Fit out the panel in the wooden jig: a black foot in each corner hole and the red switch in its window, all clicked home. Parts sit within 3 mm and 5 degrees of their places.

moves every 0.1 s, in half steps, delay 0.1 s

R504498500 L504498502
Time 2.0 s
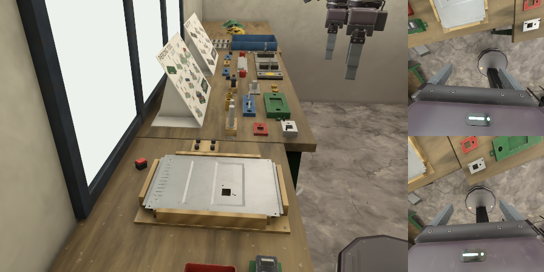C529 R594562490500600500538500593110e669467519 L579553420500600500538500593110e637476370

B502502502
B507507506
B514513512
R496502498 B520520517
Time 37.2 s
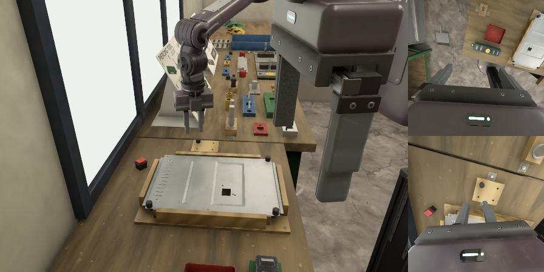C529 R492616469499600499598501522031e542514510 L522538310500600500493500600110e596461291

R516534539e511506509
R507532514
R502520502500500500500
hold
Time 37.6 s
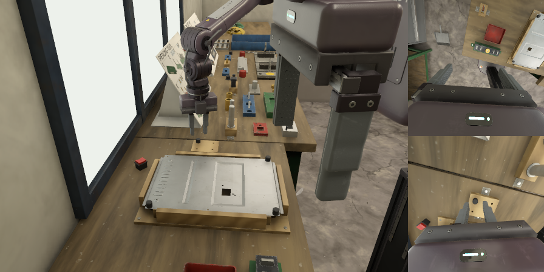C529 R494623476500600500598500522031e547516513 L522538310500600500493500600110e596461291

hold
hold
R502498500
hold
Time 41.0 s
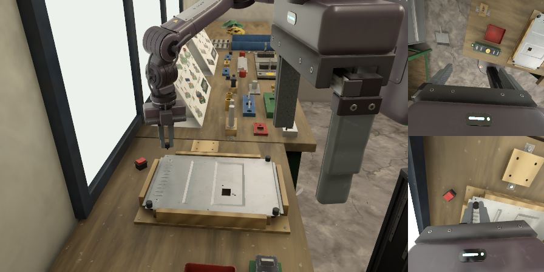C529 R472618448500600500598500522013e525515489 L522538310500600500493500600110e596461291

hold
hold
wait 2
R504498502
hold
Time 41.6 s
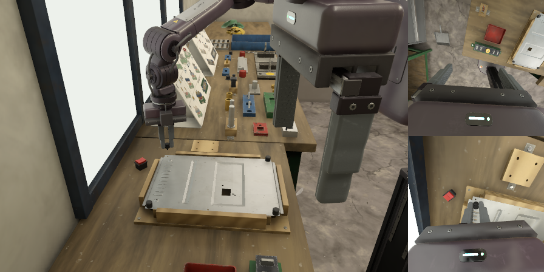C529 R472618448500600499598500522013e525516489 L522538310500600500493500600110e596461291

hold
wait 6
R500510500
R500522498
R500524500
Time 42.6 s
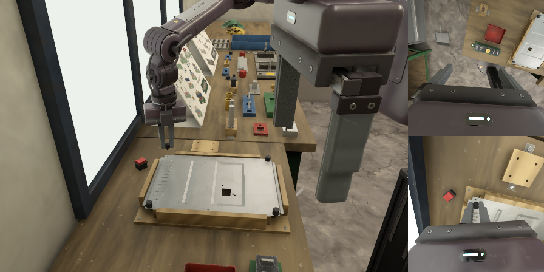C529 R472618448500600499598500522013e525516489 L522538310500600500493500600110e596461291

R500518500
R502514500
R504510500
hold
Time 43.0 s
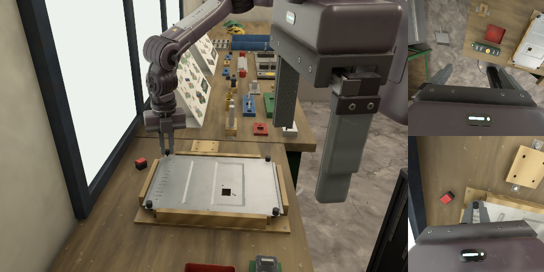C529 R472623448500600499598500522013e525518487 L522538310500600500493500600110e596461291

R504504502
hold
hold
R502508500
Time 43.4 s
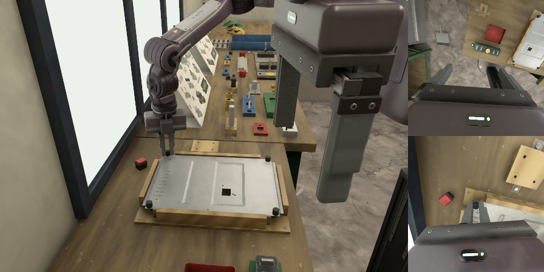C529 R472624448500600499598500522013e525519487 L522538310500600500493500600110e596461291

R502518500
R502520500
R504526500
hold
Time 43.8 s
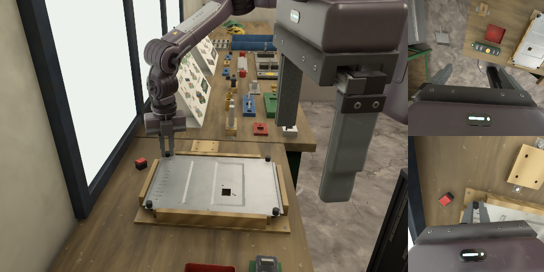C529 R472625448500600500598501522013e524520487 L523538310500600500493500600110e596460291

hold
R504512500
R504500500500500500510
R504498500500500500507
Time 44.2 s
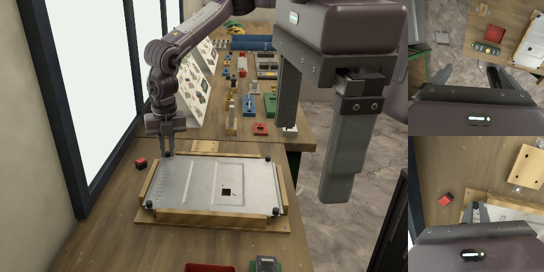C529 R472625448500600500598500522013e524520486 L522538310500600500493500600110e595460291

hold
hold
hold
R502498502
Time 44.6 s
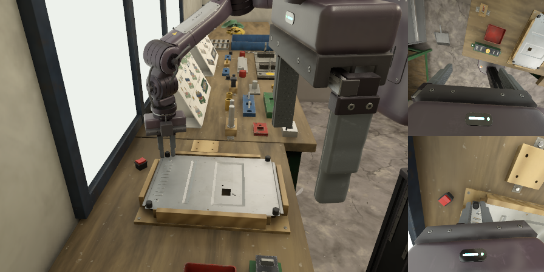C529 R472625448500600500598500522020e524520487 L522538310500600500493500600110e596461291

R500496502
R502482502
R500462500500498500529
R488446499500490500500
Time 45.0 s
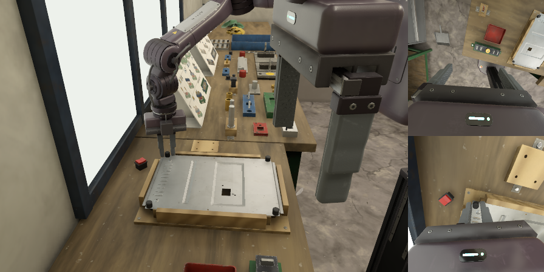C529 R472624448500600500598500522020e525519487 L522538310500600500493500600110e596461291

R470440498500480500500
R442460494500468500500
R422488493500458498500
R430518494500454498500e466510408
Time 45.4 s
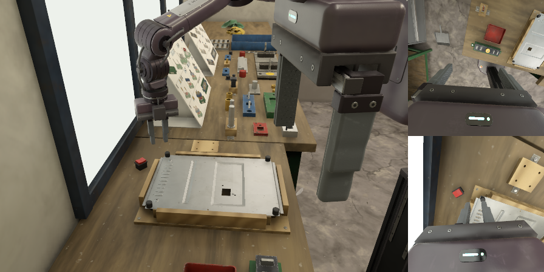C529 R464613447500600499593500536033e523513483 L522538310500600500493500600110e596461291

R450538495500456500500e476504412
R474538500500464502500e488502437
R492528503500474502500e492502461
R504516504500486502500
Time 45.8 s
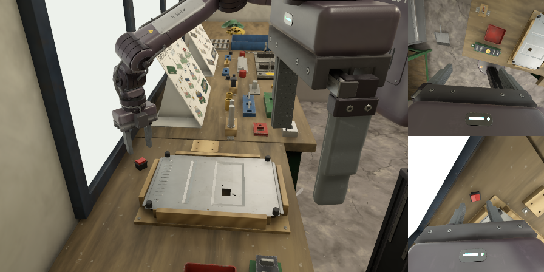C529 R452620446501600500577499564049e517514466 L521539310500600500493500600110e596461291

hold
R504502502
R502502500500500500500
hold
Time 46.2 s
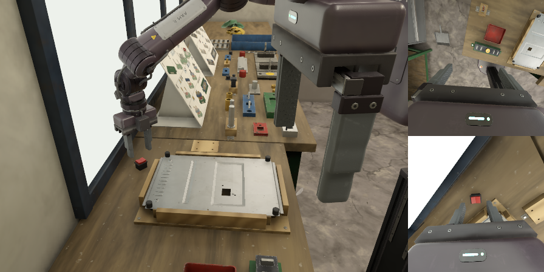C529 R452622446500600500573500569049e517514465 L522538310500600500493500600110e596461291

R504502502
R504522502
R504544502500500500460
R504538502500498500460
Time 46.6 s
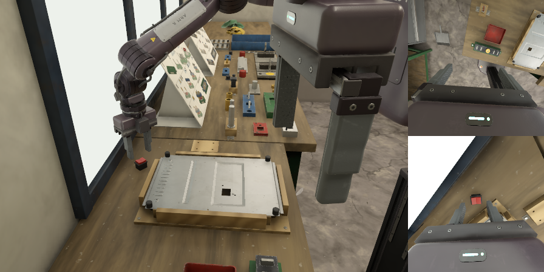C529 R452624446500600500573500569049e517516464 L522538310500600500493500600110e596461291

R502516502500498502460
R502504500
hold
R504498502500500500466
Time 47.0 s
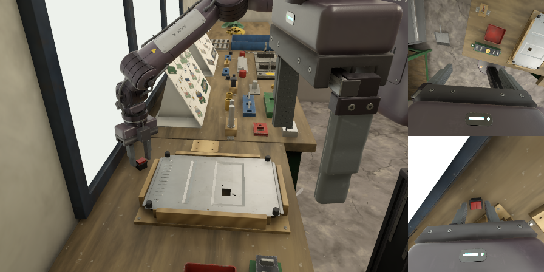C529 R452630446500600500572500570034e517519463 L522538310500600500493500600110e596461291

hold
hold
R504498500
hold
hold
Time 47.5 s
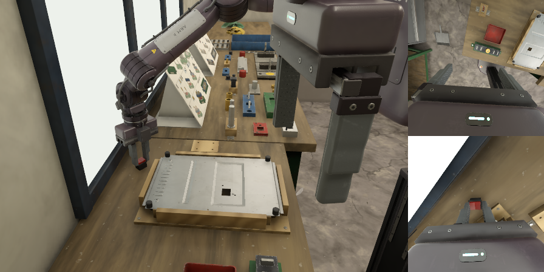C529 R452630446500600500572500570028e517519463 L522538310500600500493500600110e596461291

hold
hold
R502498502498502500510
R502498502500502500509
R504498502500500500500
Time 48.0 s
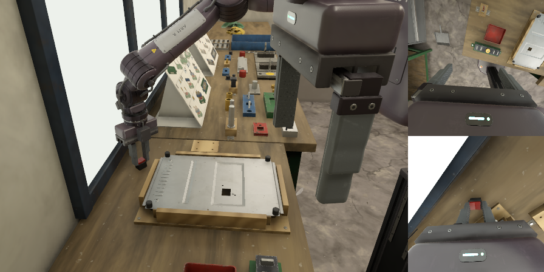C529 R452630446500600499573500569028e517519463 L522538310500600500493500600110e596461291

hold
hold
R502496500
R502496500500500500463
hold
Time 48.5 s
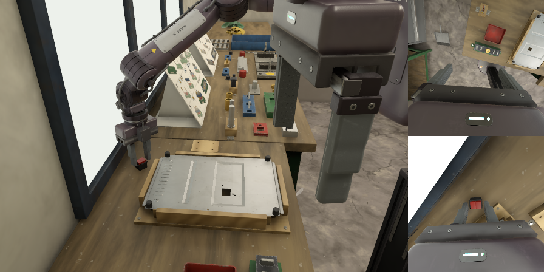C529 R452629446500600499572500569037e517519463 L522538310500600500493500600110e596461291

R504498502
hold
hold
hold
R504478502
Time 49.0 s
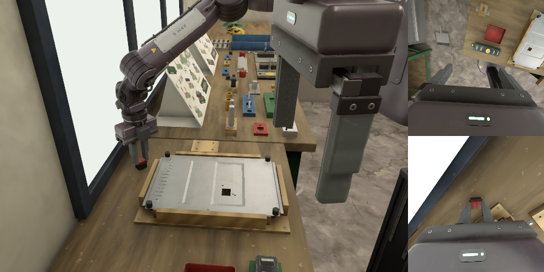C529 R452629446501600500572500569024e517519463 L522538310500600500493500600110e596461291

R506454500
R512432495500494500500
R527422488500488500500
R552436471500482500500
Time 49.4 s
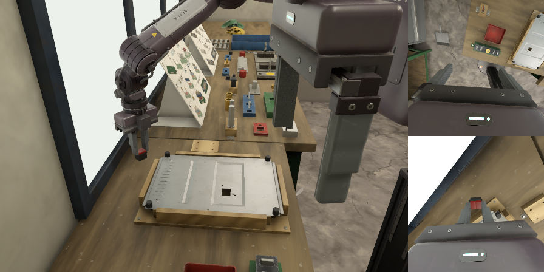C529 R453618445500600500570500571024e517512466 L522538310500600500493500600110e596461291

R575460455500476500500e515444519
R588482447500474498500
R590494446500474498500
R588500443500474500500
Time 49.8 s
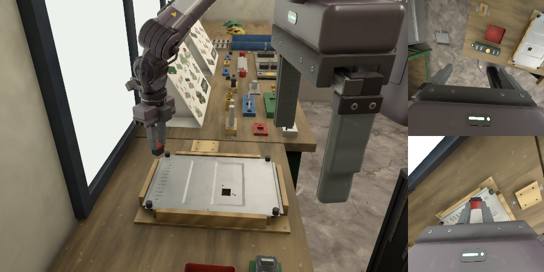C529 R470611435500600500556500583024e521499472 L522538310500600500493500600110e596461291

R588500443500474500500
R590500444500474498500
R590498444500474498500
R590500444498474500500
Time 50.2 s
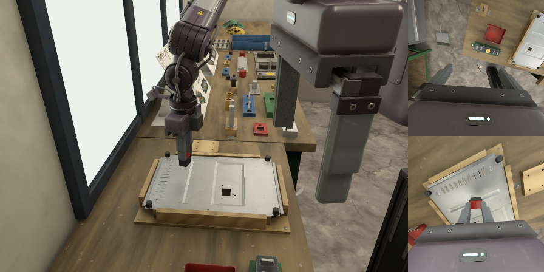C529 R489611422501600500538500592024e522494471 L522538310500600500493500600110e596461291

R588500443498474500500
R581502449500474500500
R571508456500476500500
R550518471500480500500
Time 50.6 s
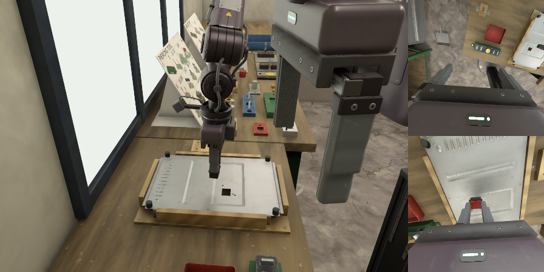C529 R508611410500600500519500598024e521493466 L522538310500600500493500600110e596461291

R527522486500486498500
R512514497498492498500
R504504502
hold
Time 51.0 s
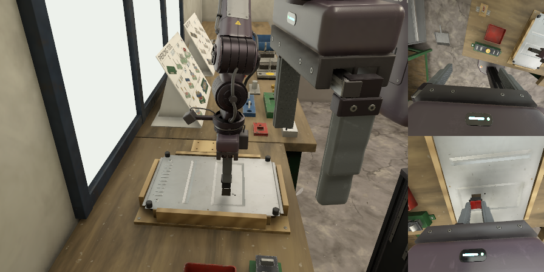C529 R513615406501600500509500600024e520495461 L522538310500600500493500600110e596461291

hold
hold
hold
hold
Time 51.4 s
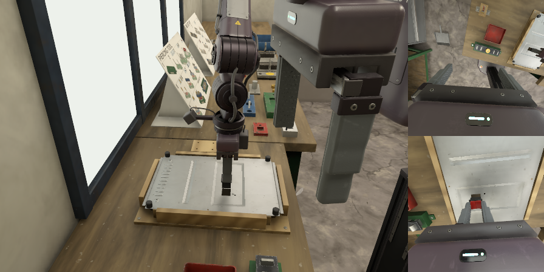C529 R513615406501600500510500600024e520495462 L522538310500600500493500600110e596461291

hold
hold
R502512502
R502524502
R502524502
